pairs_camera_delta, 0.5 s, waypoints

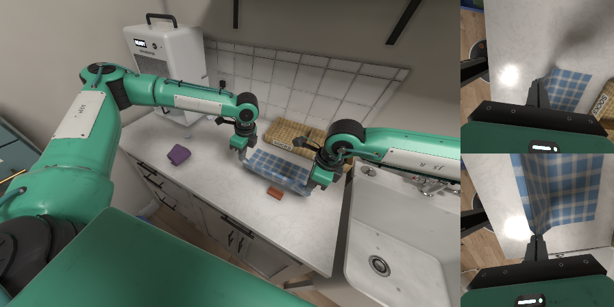R 261 110 514, -2 70 72, 54 -60 59, 2. L 46 11 610, 0 70 72, 54 -60 59, 2. Base. Head 22 46. Camera 576, 0 -69 -72

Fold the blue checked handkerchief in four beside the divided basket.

R: position x=+51 y=-43 z=+61 rotation rx=-6.7 ry=-2.7 rz=+3.4 grip=-2 | L: position x=+51 y=-44 z=+61 rotation rx=-7.0 ry=-2.8 rz=+3.4 grip=-2 | base forward=+0 left=+0 turn_left=+0.0 | head pan=-0.1 tilt=+0.0
